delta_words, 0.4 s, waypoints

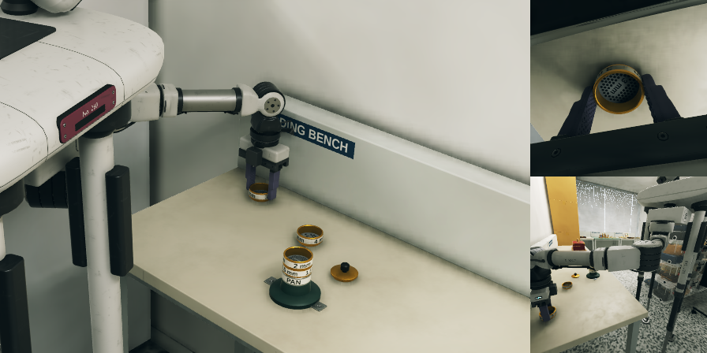R 43 957 1796, -1 100 -1, 76 0 -65, 55. Base. Camera 978, 2 46 89, 100 -5 0

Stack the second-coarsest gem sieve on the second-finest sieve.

R right 13 up 58 near 71 ccw 4 close 9 B500500500
